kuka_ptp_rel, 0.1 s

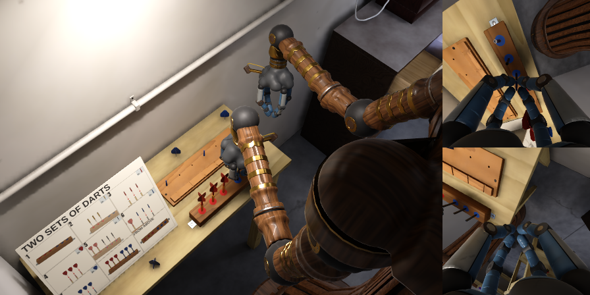R joints 8 22 7 69 10 -110 99, 610 -302 109, -27 28 -92, -40 -90 -16, 14, tips 0 -16 179, 16 0 179, 0 17 179, -16 0 179. L joints -33 8 2 92 0 -99 52, 520 -32 112, 0 0 -100, -93 -35 0, 15, tips 0 17 179, 17 0 179, -1 -17 179, -18 1 179. Torso joints 712. Base. Camera 46 575 1431, 37 -40 -84, -70 -71 3

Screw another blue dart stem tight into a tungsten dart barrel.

R: GRIP(14.0)
L: PTP_REL {A1 -0.03, A2 -0.02, A3 -0.04, A4 1.22, A5 -0.20, A6 -0.82, A7 0.52}
L: GRIP(15.7)
